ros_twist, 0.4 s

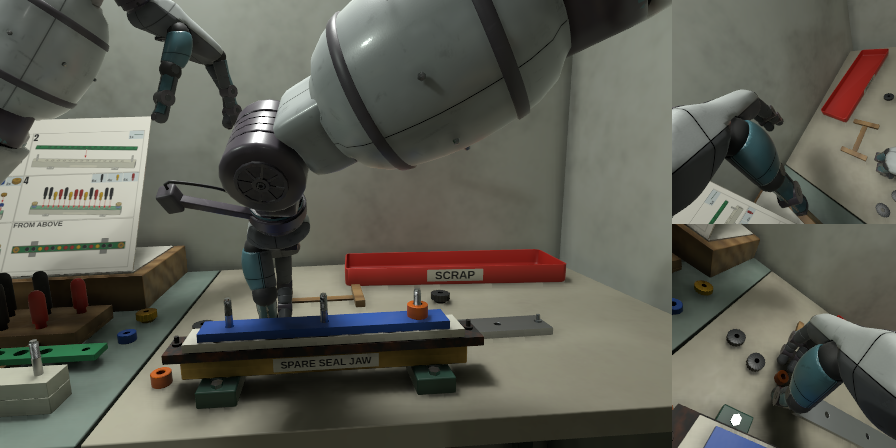R 610 171 21, 0 -1 -100, 82 57 0, 37, tips 22 30 153, 34 89 154, 9 85 154. L 676 360 313, 0 0 -100, -100 0 0, 119, tips 21 14 152, 30 -130 154, 6 -130 154. Base. Camera 231 -173 242, 83 53 -17, 53 -85 -3

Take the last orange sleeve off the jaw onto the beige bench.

right_twist: {linear: {x: 0.003, y: -0.014, z: 0.154}, angular: {x: 0.00, y: 0.00, z: 0.00}}
right_gripper: {position: 0.029}
right_thumb: {thumb_x: 0.000, thumb_y: 0.014, thumb_z: -0.002}
right_index: {index_x: 0.000, index_y: -0.007, index_z: -0.001}
right_middle: {middle_x: 0.000, middle_y: -0.007, middle_z: -0.002}
left_twist: {linear: {x: 0.000, y: 0.000, z: 0.000}, angular: {x: 0.00, y: 0.00, z: 0.00}}
left_gripper: {position: 0.119}
left_thumb: {thumb_x: 0.000, thumb_y: 0.000, thumb_z: 0.000}
left_index: {index_x: 0.000, index_y: 0.000, index_z: 0.000}
left_middle: {middle_x: 0.000, middle_y: 0.000, middle_z: 0.000}
cmd_vel: {linear: {x: 0.000, y: 0.000}, angular: {z: 0.000}}
